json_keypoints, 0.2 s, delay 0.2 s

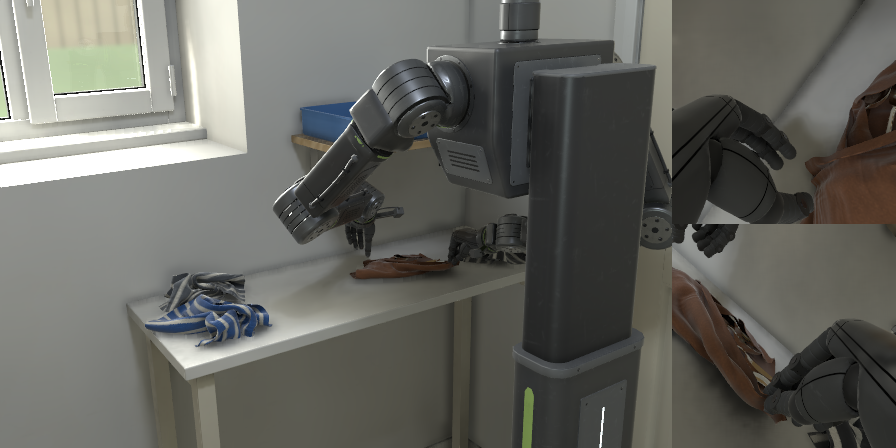R 412 -183 837, 50 0 -87, 87 0 50, 0, tips 13 36 105, 18 44 106, 3 40 106, -11 38 102, -24 40 92. L 545 -22 863, 12 -11 -99, -89 43 -16, 29, tips 13 -19 105, 18 -60 106, 3 -60 105, -11 -60 102, -23 -62 92. Base. Camera -828 902 1420, 82 -50 -29, -53 -85 -3
{"right": {"points": [351.8, -183.6, 941.3, 403.0, -183.1, 832.3, 420.4, -183.1, 842.3], "thumb": [12.9, 36.5, 104.8], "index": [18.0, 43.6, 105.9], "middle": [3.3, 40.1, 106.4], "ring": [-10.8, 38.5, 102.1], "little": [-23.5, 39.5, 91.6]}, "left": {"points": [530.2, -9.2, 981.9, 523.3, -11.5, 859.6, 566.6, -32.6, 867.3], "thumb": [12.5, -18.8, 104.6], "index": [17.9, -60.2, 105.6], "middle": [3.0, -60.2, 105.4], "ring": [-10.8, -60.0, 101.9], "little": [-23.0, -62.3, 92.0]}, "base": [0.0, 0.0, 0.000]}

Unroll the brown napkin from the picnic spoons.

{"right": {"points": [352.0, -183.6, 941.1, 403.2, -183.1, 832.2, 420.6, -183.1, 842.2], "thumb": [18.3, 73.3, 80.5], "index": [14.9, 21.1, 94.0], "middle": [4.7, 28.2, 99.2], "ring": [-10.8, 39.3, 102.0], "little": [-23.5, 40.3, 91.6]}, "left": {"points": [556.6, -38.8, 966.8, 541.4, -32.5, 845.4, 580.5, -61.5, 848.8], "thumb": [12.4, -18.9, 104.6], "index": [18.0, -60.3, 105.6], "middle": [3.1, -60.3, 105.3], "ring": [-10.8, -59.9, 102.0], "little": [-23.0, -62.5, 91.9]}, "base": [0.0, 0.1, 0.000]}
